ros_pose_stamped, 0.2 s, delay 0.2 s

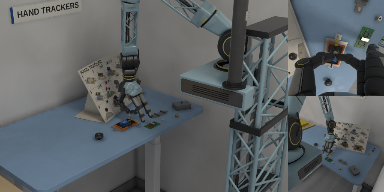R 548 119 910, -2 1 -100, -99 -14 2, 4, tips 0 -17 158, 30 104 173, 0 10 160, -30 95 176. Base. Camera -758 1565 1791, 60 -71 -38, -77 -64 0
pose: {position: {x: 0.5484, y: 0.1192, z: 0.9100}, orientation: {x: 0.754, y: -0.657, z: -0.011, w: 0.004}}
gripper: {position: 0.0036}
thumb: {thumb_x: 0.0000, thumb_y: -0.0165, thumb_z: 0.1582}
index: {index_x: 0.0303, index_y: 0.1044, index_z: 0.1726}
middle: {middle_x: 0.0000, middle_y: 0.0104, middle_z: 0.1601}
ring: {ring_x: -0.0303, ring_y: 0.0953, ring_z: 0.1758}
base: {forward: 0.0000, left: 0.0000, turn_left: 0.000}

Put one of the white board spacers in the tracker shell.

pose: {position: {x: 0.5482, y: 0.1193, z: 0.8945}, orientation: {x: 0.754, y: -0.657, z: -0.011, w: 0.004}}
gripper: {position: 0.0000}
thumb: {thumb_x: 0.0000, thumb_y: -0.0117, thumb_z: 0.1557}
index: {index_x: 0.0303, index_y: 0.1081, index_z: 0.1701}
middle: {middle_x: 0.0000, middle_y: 0.0024, middle_z: 0.1560}
ring: {ring_x: -0.0303, ring_y: 0.0950, ring_z: 0.1759}
